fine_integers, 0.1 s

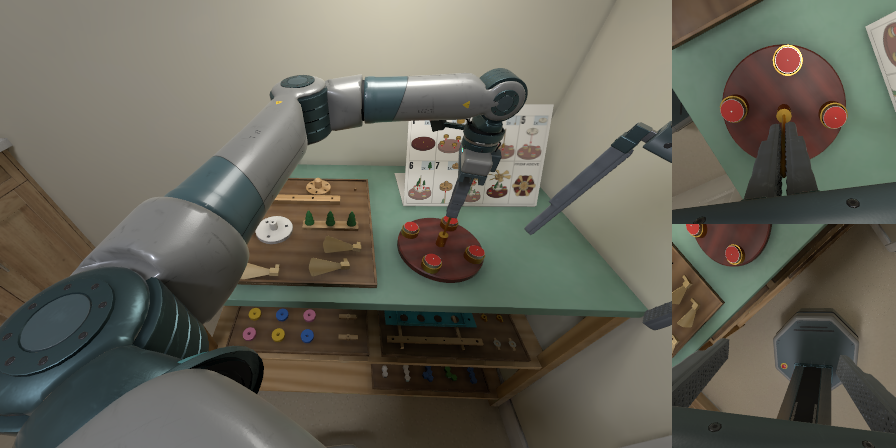R 453 -45 310, -10 25 -96, -20 -95 -22, 128. L 672 158 139, 0 0 -100, 93 36 0, 6. Base. Head 40 43. Camera 120 54 555, 56 47 -68, 64 -77 0
45338,-4536,31005,-28834,2724,1832,12800,67216,15830,13857,-17764,-25864,-45,552,0,0,0,6983,7490

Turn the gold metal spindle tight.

45352,-4531,30994,-28841,2730,1833,12800,67242,15784,13764,-24874,-19271,-12,0,-2,-1,-2,6979,7489
